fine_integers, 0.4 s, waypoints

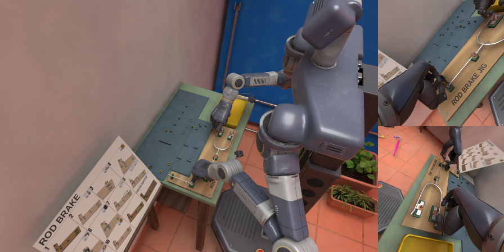R 312 -89 47, 1 1 -100, 18 98 1, 13, tips 18 27 107, 18 67 108, 7 43 74, -10 40 66, -22 39 59. L 296 187 42, 2 -1 -100, -94 34 -2, 2, tips 18 -34 107, 19 -57 108, 7 -45 63, -10 -43 56, -22 -42 51. Base. Camera 138 705 1005, 26 -59 -76, -92 -39 0
31236,-8865,4661,2773,31209,137,1295,1766,2696,10666,1762,6667,10818,665,4315,7368,-989,4015,6580,-2161,3899,5932,29552,18737,4245,-17928,25682,-286,232,1760,-3364,10662,1894,-5703,10811,674,-4489,6272,-999,-4283,5599,-2164,-4155,5149,0,0,0

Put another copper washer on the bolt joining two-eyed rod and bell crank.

31274,-8926,4672,2773,31211,130,1354,1762,2737,10708,1760,6673,10813,667,4326,7329,-990,4019,6596,-2148,3906,5855,29448,18474,3845,-17954,26204,-1301,0,1820,-3805,10425,1970,-5215,10556,672,-4491,6264,-1009,-4301,5552,-2113,-4101,5217,17,-16,-1
